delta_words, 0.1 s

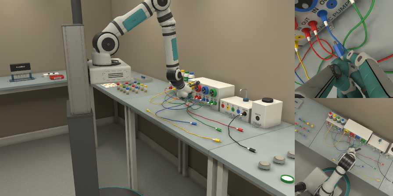R 249 511 1732, 43 75 49, -70 63 -34, 21, tips 0 30 94, 9 -2 148, -4 -9 130, 7 -13 111, -9 -2 147. Base. Camera 578, -1 27 96, 100 3 0

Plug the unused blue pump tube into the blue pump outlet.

R right 40 down 8 away 8 tipnear 2 cw 4 tipleft 1 open 4t500497506i494501497m495497494r503499493l506500497 B500500500
